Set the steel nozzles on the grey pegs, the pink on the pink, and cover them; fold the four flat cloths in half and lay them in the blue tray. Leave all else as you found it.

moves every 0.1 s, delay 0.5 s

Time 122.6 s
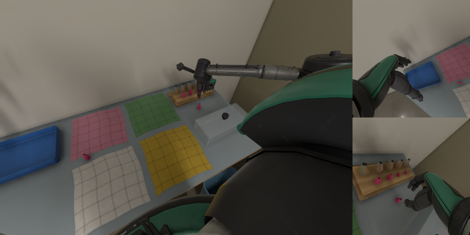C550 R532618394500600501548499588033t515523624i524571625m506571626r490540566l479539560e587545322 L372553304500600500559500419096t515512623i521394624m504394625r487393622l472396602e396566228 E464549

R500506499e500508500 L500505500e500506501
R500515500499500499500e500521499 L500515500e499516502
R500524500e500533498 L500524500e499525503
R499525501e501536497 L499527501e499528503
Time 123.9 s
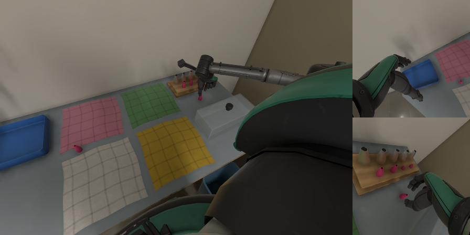C551 R535617389500600499547501588033t515523624i524571625m506571626r490540566l479539560e590550317 L374552301500600500559500419096t515512623i521394624m504394625r487393622l472396602e397567227 E464549

R500508500
R500514499500501500500
R500517499
R501519499
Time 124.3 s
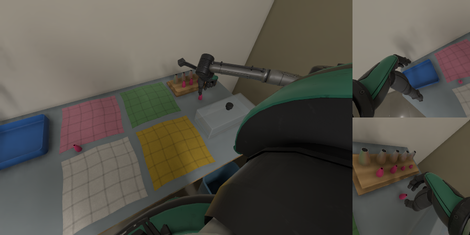C551 R535617390500600500547500588033t515523624i524571625m506571626r490540566l479539560e590550317 L374551301500600500559500419096t515512623i521394624m504394625r487393622l472396602e397567228 E464549

R501518500
R500515499
R501511499
hold
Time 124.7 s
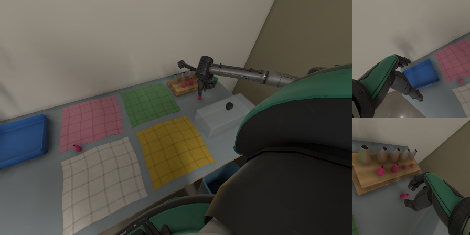C551 R534620389500600500548500588033t515523624i524571625m506571626r490540566l479539560e589553317 L374551301500600500559500419096t515512623i521394624m504394625r487393622l472396602e397567227 E464549

R500502500
hold
hold
hold
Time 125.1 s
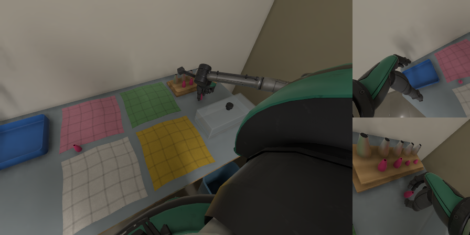C551 R535627389500600500548500588033t515523624i524571625m506571626r490540566l479539560e588555316 L374551301500600500559500419096t515512623i521394624m504394625r487393622l472396602e397567227 E464549

Rt500505500i500495500m500495500
hold
Rt500505500i500495500m500494500
Rt500504500i500495500m500494500
Rt500504500i500495500m500494500
Rt500504500i500495500m500494500
